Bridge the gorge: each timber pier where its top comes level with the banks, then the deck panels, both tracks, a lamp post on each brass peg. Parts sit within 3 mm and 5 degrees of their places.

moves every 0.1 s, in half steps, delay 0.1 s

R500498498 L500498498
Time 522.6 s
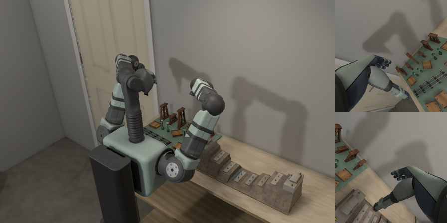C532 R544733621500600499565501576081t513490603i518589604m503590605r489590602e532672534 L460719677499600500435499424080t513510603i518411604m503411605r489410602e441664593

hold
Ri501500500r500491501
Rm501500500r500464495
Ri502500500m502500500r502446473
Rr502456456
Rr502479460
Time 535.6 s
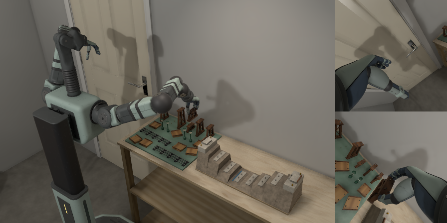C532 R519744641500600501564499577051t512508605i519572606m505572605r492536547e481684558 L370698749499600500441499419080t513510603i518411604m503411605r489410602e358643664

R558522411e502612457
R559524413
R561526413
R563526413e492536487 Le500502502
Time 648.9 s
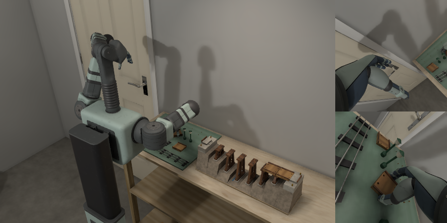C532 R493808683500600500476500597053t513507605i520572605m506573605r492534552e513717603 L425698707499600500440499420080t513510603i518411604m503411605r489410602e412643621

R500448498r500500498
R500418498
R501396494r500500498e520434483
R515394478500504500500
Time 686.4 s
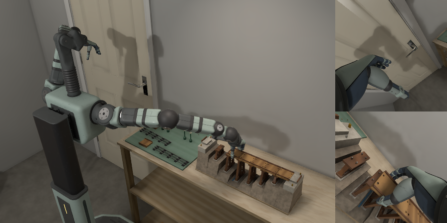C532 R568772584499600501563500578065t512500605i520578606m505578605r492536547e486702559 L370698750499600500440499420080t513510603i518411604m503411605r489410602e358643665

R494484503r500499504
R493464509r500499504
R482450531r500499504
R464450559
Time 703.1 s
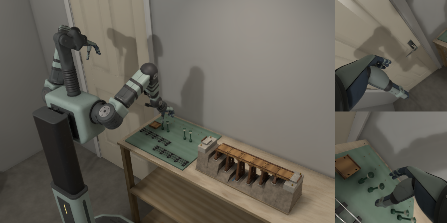C532 R478786692500600499564500577072t513497605i520582605m505582606r492534556e464678633 L370698750499600500440499420080t513510603i518411604m503411605r489410602e358643664

R416526568
R420532565e455554553
R438544551e471564542
R464554529
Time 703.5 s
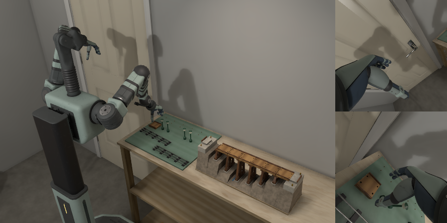C532 R461793707500600499564501577072t513497605i520582605m505582606r492534556e453686646 L370698750499600500440499420080t513510603i518411604m503411605r489410602e358643664

R485550510
R498532500
R502516498
R500508498
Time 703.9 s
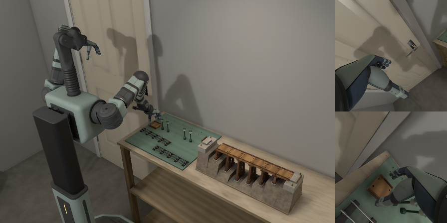C532 R458802710500600500564500577072t513497605i520582605m505582606r492534556e450696650 L370698750499600500440499420080t513510603i518411604m503411605r489410602e358643664

hold
hold
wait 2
R501498496
hold
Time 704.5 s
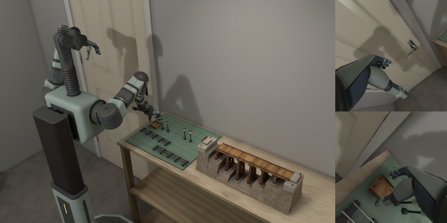C532 R458803710500600500564500577072t513497605i520582605m505582606r492534556e450697651 L370698750499600500440499420080t513510603i518411604m503411605r489410602e358643664

hold
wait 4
R501500496
hold
R501500496
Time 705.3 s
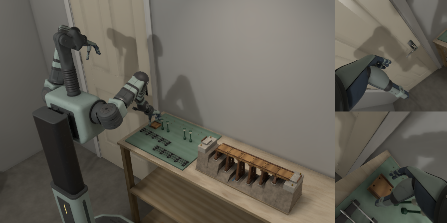C532 R458803710500600500564500577072t513497605i520582605m505582606r492534556e450697651 L370698750499600500440499420080t513510603i518411604m503411605r489410602e358643664

hold
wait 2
R502508498t500503500i500497500m500497500
R502516498t500505500i500496500m500496500
R502520498i500496500m500496500
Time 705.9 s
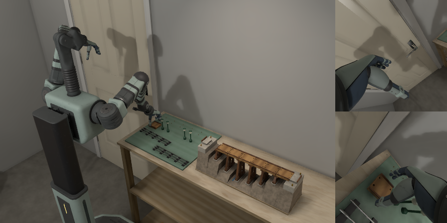C532 R459803710500600500564500577071t513498605i520581606m505581606r492534556e451698651 L370698750499600500440499420080t513510603i518411604m503411605r489410602e358643664

R502520498t500504500i500496500m500496500
R502514498t500504500i500496500m500495500
R500508498t500504500i500496500m500495500
Rt500504500i500496500m500495500
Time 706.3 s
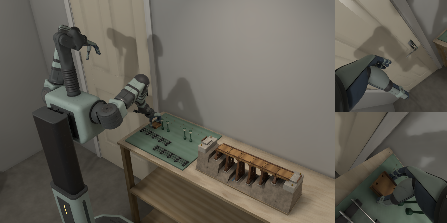C532 R459807710500600500564500577060t513503605i520576606m505576606r492534556e451701651 L370698750499600500440499420080t513510603i518411604m503411605r489410602e358643664

Rt500504500i500496500m500495500
Rt500499500i500501500m500499500
Rt500506500i500498500m500498499r500500499
Rt500513500i500495500m500495499r500500497
Rt501518499i499492500m500493499
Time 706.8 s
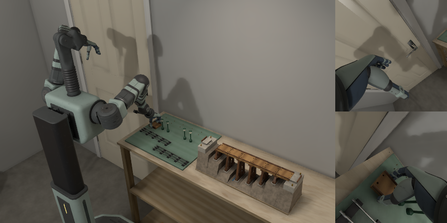C532 R459808710500600500564500577055t513505605i520573605m505573605r492534555e450702651 L370698750499600500440499420080t513510603i518411604m503411605r489410602e358643664

Rt501516499m500492499
Rt501516499i499492500m500491499r500500498
R500496498r500500498
R500478498r500500498
R500452498r500500498
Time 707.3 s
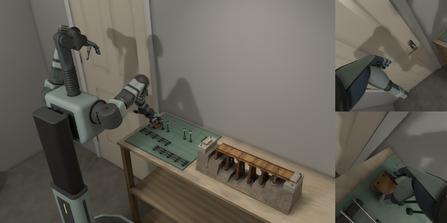C532 R459808710500600500564500577053t513506605i520572606m505572605r492534552e450702651 L370698750499600500440499420080t513510603i518411604m503411605r489410602e358643664

R500422498
R501402494r500500498
R510396483
R522408469500500502500
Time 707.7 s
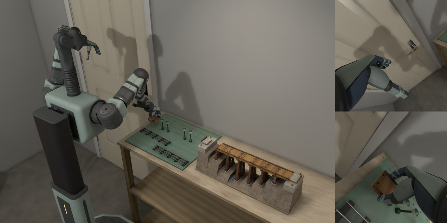C532 R459793709500600500564500577053t513506605i520572606m506572605r492534550e451689648 L370698750499600500440499420080t513510603i518411604m503411605r489410602e358643664

R543434446r500501499
R560460425
R569476414
R569480414
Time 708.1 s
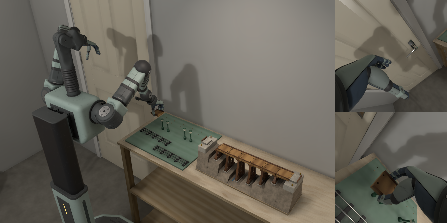C532 R467779699500600500564500577053t513506605i520572606m506572605r492534548e457675637 L370698750499600500440499420080t513510603i518411604m503411605r489410602e358643664

R567482414r500501499e556480422
R567482414
R567482414
R567482414
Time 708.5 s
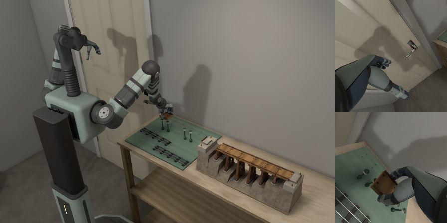C532 R482775681499600500564500577053t513506605i520572606m506572605r492535547e468670620 L370698750499600500440499420080t513510603i518411604m503411605r489410602e358643664

R567482416
R567482416
R565482416
R565482416500500498500
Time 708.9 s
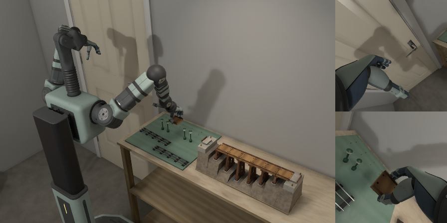C532 R496771663499600500564500577053t513506605i520572606m506572605r492536547e475667600 L370698750499600500440499420080t513510603i518411604m503411605r489410602e358643664

R567482416
R567482416
R565480416e501510419
R565480416
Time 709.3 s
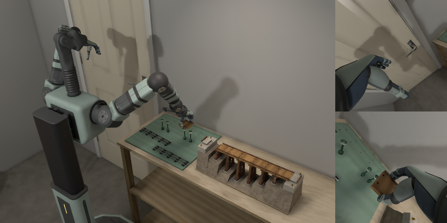C532 R511768646500600500564500577053t513506605i520572606m506572605r492536547e477668581 L370698750499600500440499420080t513510603i518411604m503411605r489410602e358643664

R566482418
R565482416e488494471
R565480416e488484500
R566480418e492484515
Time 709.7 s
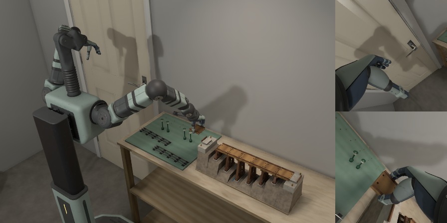C532 R525764627500600501564499577053t513506605i520572606m506572605r492536547e475669568 L370698749499600500440499420080t513510603i518411604m503411605r489410602e358643665

R566482418e501496520
R566488418e511508521
R552508434e521520521
R532526455e526530513
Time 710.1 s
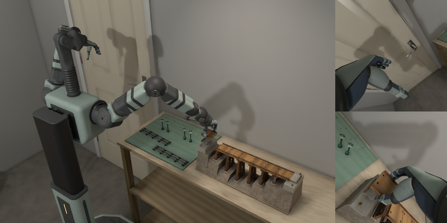C532 R540760610500600500564500577053t513506605i520572606m506572605r492536547e475667571 L370698750499600500440499420080t513510603i518411604m503411605r489410602e358644665

R513530476
R503520492
R496510501
hold
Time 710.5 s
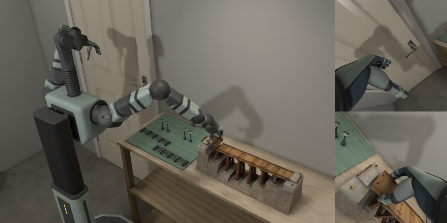C532 R545766604500600500564500577053t513506605i520572606m506572605r492536547e479672572 L371698749499600500440499420080t513510603i518411604m503411605r489410602e358643665

R496500501
hold
R498500498
hold
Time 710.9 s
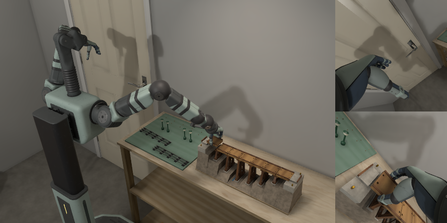C532 R544766604500600500564500577053t513506605i520572606m506572605r492536547e479672572 L370698750499600500440499420080t513510603i518411604m503411605r489410602e358643665

hold
hold
R494496501
R492496503
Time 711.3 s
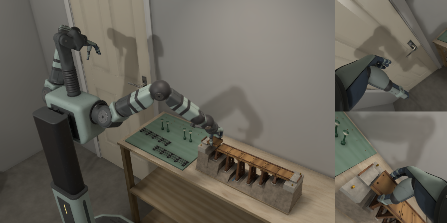C532 R544767604500600500564500577053t513506605i520572606m506572605r492536547e479672572 L370698750499600500440499420080t513510603i518411604m503411605r489410602e358643665

R494496501
hold
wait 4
R498500500
R498502498502500500500
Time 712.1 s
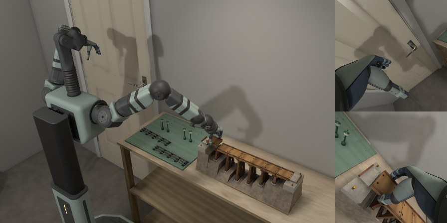C532 R544766604500600500564500577053t513506605i520572606m506572605r492536547e479672572 L370698750499600500440499420080t513510603i518411604m503411605r489410602e358643665

R498506498504500499500
R498506498
R498506498
R498504498
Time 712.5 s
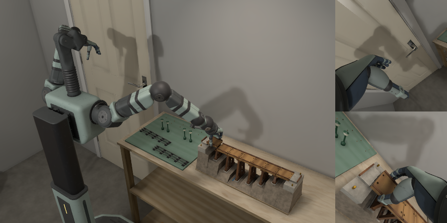C532 R544768604500600502564498577053t513506605i520572606m506572605r492536547e479673571 L370698750499600500440499420080t513510603i518411604m503411605r489410602e358643665

R498506498
R498508500
R496508501
R496510499
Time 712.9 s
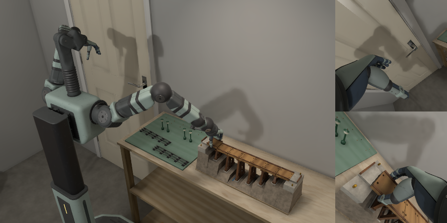C532 R544770604501600502564498577053t513506605i520572606m506572605r492536547e480675571 L370698750499600500440499420080t513510603i518411604m503411605r489410602e358643665

R498498498
Rt500516498i501493499m499492499r499501500
hold
R496496501
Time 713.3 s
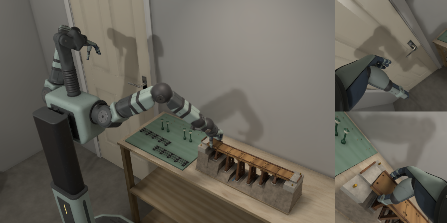C532 R544770604500600502564498577053t513506605i520572606m506572605r492536547e480675571 L370698750499600500440499420080t513510603i518411604m503411605r489410602e358643665

hold
hold
hold
R496492499
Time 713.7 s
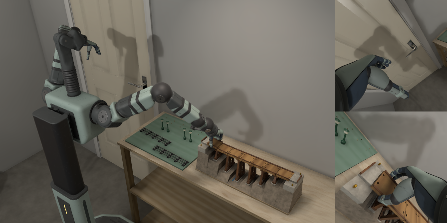C532 R544770604501600502564498577053t512506604i521572605m505572605r491537547e480675571 L370698750499600500440499420080t513510603i518411604m503411605r489410602e358643665

R496488499
R496490499496502499500
R494494499494502497500
hold
